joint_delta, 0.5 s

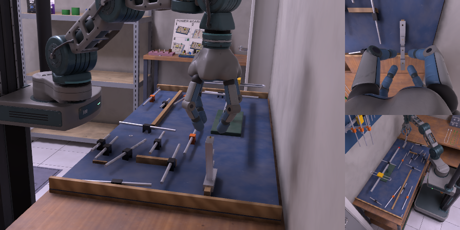R joints 42 -13 47 45 -2 87 17, 629 -349 190, 0 0 -100, 72 -69 0, 46, tips 0 -32 157, 33 0 157, 0 32 157, -32 0 157. Torso joints 583. Base. Camera 714 -1145 445, -20 93 -29, 97 22 3

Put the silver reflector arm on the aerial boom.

R549436521563515416501499i500500500m500500500r500500500
